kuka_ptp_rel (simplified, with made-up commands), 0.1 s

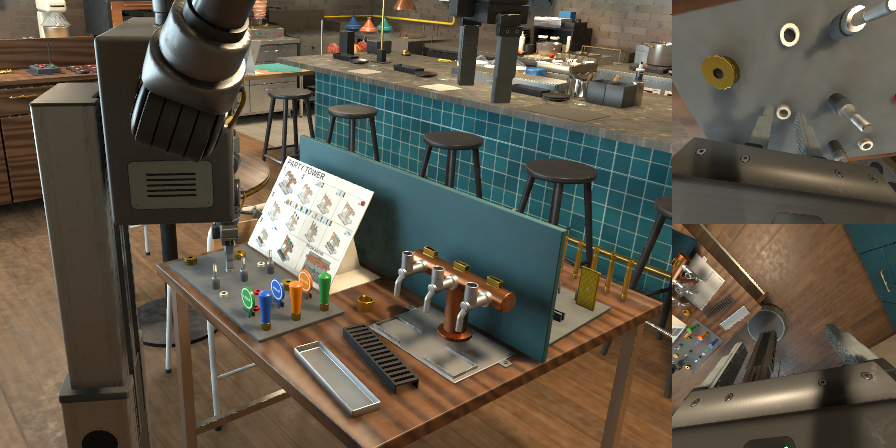R joints -21 147 45 103 -83 52 139, 436 -340 690, 0 0 -100, 0 -100 0, 110. L joints 33 81 -122 91 -1 -8 -79, 109 613 39, 0 0 -100, 10 -100 0, 30. Torso joints 935. Base. Camera 140 -1113 817, 14 92 -36, 99 -15 2

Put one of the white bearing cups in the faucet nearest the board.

L: PTP_REL {A1 -0.35, A2 -0.43, A3 0.00, A4 -0.47, A5 0.31, A6 0.08, A7 0.18}
